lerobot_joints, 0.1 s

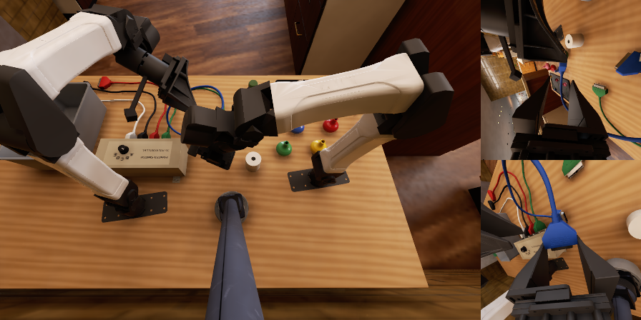R joints 84 -6 111 50 110 -75, 192 16 963, 39 37 -84, -33 -80 -50, 54. L joints 24 7 95 78 31 -12, 241 66 1004, -35 -78 -52, 40 38 -84, 38. Camera -102 -9 1421, 39 -6 -92, -16 -99 0
{"right_j1.pos": 84.2, "right_j2.pos": -6.4, "right_j3.pos": 110.5, "right_j4.pos": 50.0, "right_j5.pos": 110.3, "right_j6.pos": -74.8, "right_grip.pos": 72, "left_j1.pos": 23.8, "left_j2.pos": 6.8, "left_j3.pos": 95.4, "left_j4.pos": 77.8, "left_j5.pos": 31.2, "left_j6.pos": -12.3, "left_grip.pos": 51}

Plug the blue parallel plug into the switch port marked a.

{"right_j1.pos": 84.2, "right_j2.pos": -6.4, "right_j3.pos": 110.5, "right_j4.pos": 50.0, "right_j5.pos": 110.3, "right_j6.pos": -74.8, "right_grip.pos": 59, "left_j1.pos": 24.6, "left_j2.pos": 6.7, "left_j3.pos": 98.1, "left_j4.pos": 74.5, "left_j5.pos": 30.4, "left_j6.pos": -7.7, "left_grip.pos": 43}
